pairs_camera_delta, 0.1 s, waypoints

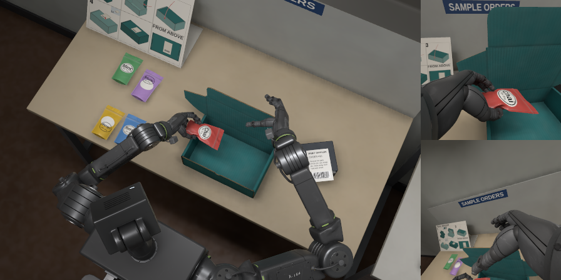R 135 -80 1569, -70 -26 66, 57 -76 30, 81, tips 13 -10 103, 18 89 104, 3 90 105, -11 90 102, -24 88 86. L -50 -35 1869, 65 36 66, -25 93 -26, 39, tips 13 -14 104, 20 -66 105, 5 -65 105, -8 -34 55, -18 -33 49. Base. Camera 1927, -3 -34 -94

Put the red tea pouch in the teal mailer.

R: position x=-1 y=+0 z=-1 | L: position x=+95 y=+51 z=+11 rotation rx=+1.9 ry=-0.2 rz=+13.2 grip=-2 thumb thumb_x=+1 thumb_y=-2 thumb_z=-1 index index_x=+0 index_y=+0 index_z=+0 middle middle_x=+0 middle_y=+0 middle_z=+0 ring ring_x=+0 ring_y=+0 ring_z=-1 little little_x=+0 little_y=+0 little_z=+0 | base forward=+0 left=+0 turn_left=+0.0
